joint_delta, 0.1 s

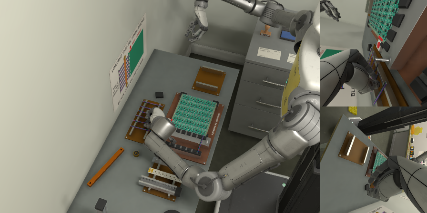R joints 21 55 -1 95 97 -100 -136, 582 -429 211, 55 35 -76, -75 60 -28, 13, tips 16 36 135, 25 65 135, 7 65 135, -11 44 71. L joints 32 25 -44 71 -112 30 94, 662 10 33, 64 -7 -77, 4 100 -5, 0, tips 17 -40 134, 17 -60 135, 7 -47 78, -11 -44 69. Torso joints 821. Base. Camera 318 1043 1465, 17 -62 -77, -96 -28 1

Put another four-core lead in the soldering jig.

R500500500500500500500499t500500500i500501500m500500500r500500500 L511520499520565535442500t500498499i500501500m500500499r500500499 B500500500
